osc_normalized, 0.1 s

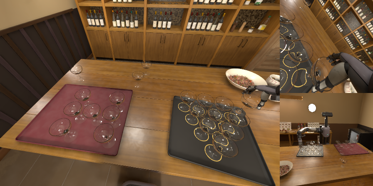R 542 -497 1087, 0 0 -100, 99 12 0, 81, tips 9 -6 104, 19 88 103, 3 89 102, -12 87 102. Base. Camera 131 7 1499, 68 9 -72, 13 -99 0

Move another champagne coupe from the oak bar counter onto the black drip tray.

[-0.008, 0.004, -0.048, 0.000, 0.000, 0.000, -0.68, 0.000, 0.000, 0.000, 0.000, 0.000, 0.000, 0.000, 0.000, 0.000, 0.000, 0.000, 0.000, 0.000, 0.000, 0.000]
